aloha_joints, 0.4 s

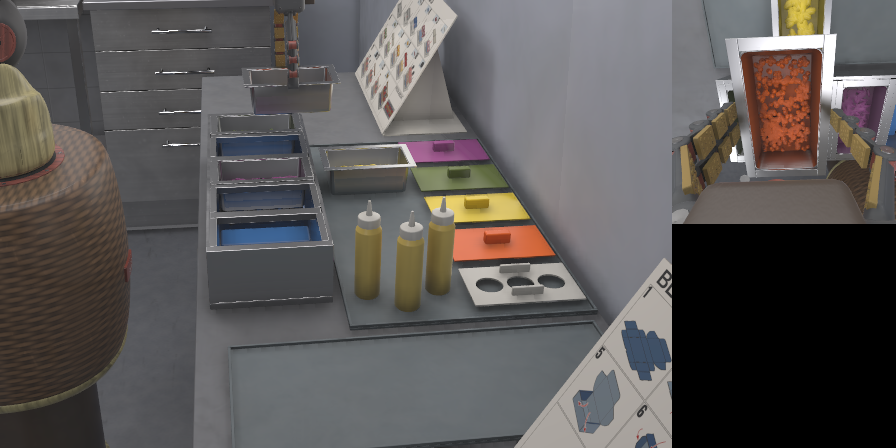R joints -39 11 32 90 0 46 36, 473 352 227, 1 1 -100, 5 -100 -1, 107. Torso joints 355. Base. Camera 424 -1225 749, 8 88 -47, 100 -8 1
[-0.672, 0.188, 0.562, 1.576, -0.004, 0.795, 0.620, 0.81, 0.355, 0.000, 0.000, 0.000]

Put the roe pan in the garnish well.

[-0.678, 0.051, 0.632, 1.757, -0.005, 0.684, 0.618, 0.73, 0.355, 0.000, 0.000, 0.000]
